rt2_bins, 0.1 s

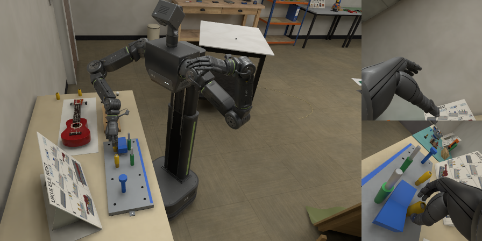R 462 25 913, 2 1 -100, 62 79 2, 38, tips 13 14 104, 20 65 106, 6 64 105, -8 34 55, -18 33 49. L 312 383 1432, 56 -64 -53, -66 4 -75, 81, tips 13 10 103, 18 -89 104, 3 -90 105, -11 -90 102, -24 -88 86. Base. Camera 1039 948 1844, -62 -52 -58, -69 72 9

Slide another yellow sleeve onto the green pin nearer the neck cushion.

0 128 125 135 128 128 126 134 128 128 128 128 128 128 128 128 128 128 128 128 128 128 128 128 128 128 128 128 128 0 128 128 128 128 128 128 128 128 128 128 128 128 128 128 128 128 128 128
